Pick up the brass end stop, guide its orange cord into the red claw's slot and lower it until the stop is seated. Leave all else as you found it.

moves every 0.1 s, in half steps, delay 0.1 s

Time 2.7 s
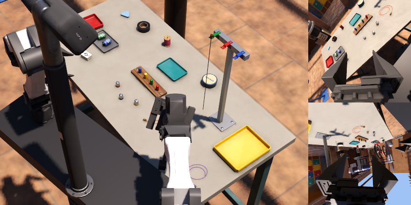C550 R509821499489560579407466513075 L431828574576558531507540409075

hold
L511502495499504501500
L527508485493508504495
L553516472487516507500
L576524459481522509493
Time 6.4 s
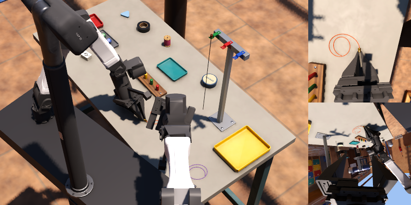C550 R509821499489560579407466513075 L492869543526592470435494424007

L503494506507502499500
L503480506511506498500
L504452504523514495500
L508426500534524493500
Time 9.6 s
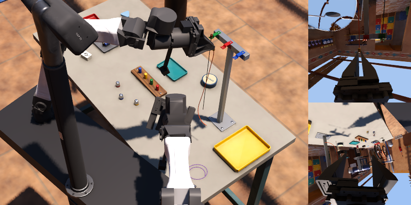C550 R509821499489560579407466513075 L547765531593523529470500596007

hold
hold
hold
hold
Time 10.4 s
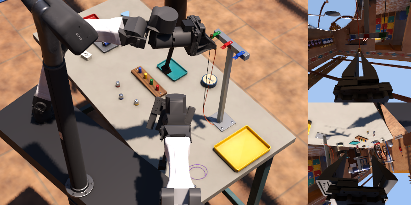C550 R509821499489560579407466513075 L548764532593522529470501596007

hold
hold
hold
hold
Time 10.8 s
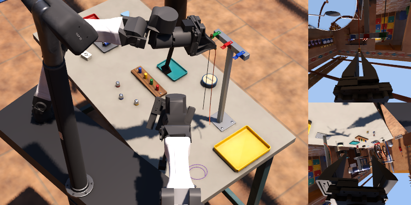C550 R509821499489560579407466513075 L548764532593522529470501596007

hold
hold
hold
hold
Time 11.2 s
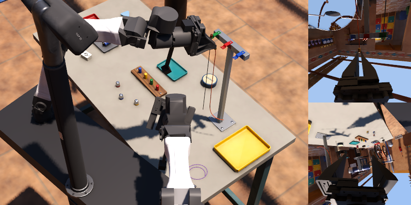C550 R509821499489560579407466513075 L548764532593522529470501596007

hold
hold
hold
hold
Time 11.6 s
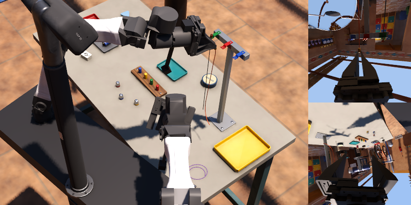C550 R509821499489560579407466513075 L548764532593522529470501596007

hold
hold
hold
hold
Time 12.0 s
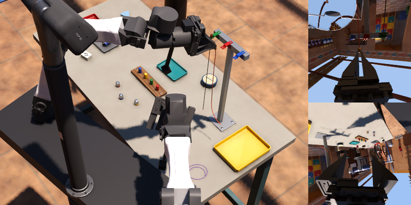C550 R509821499489560579407466513075 L548764532593522529470501596007

hold
hold
hold
hold
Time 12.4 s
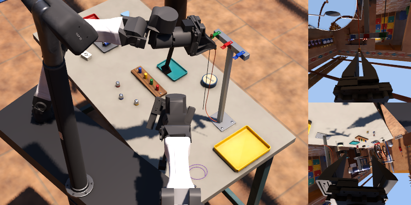C550 R509821499489560579407466513075 L548764532593522529470501596007

hold
hold
hold
hold
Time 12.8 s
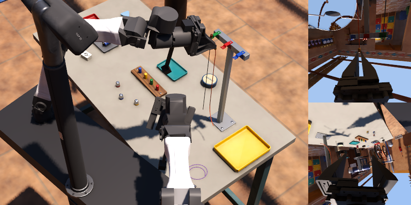C550 R509821499489560579407466513075 L548764532593522529470501596007

hold
hold
hold
hold
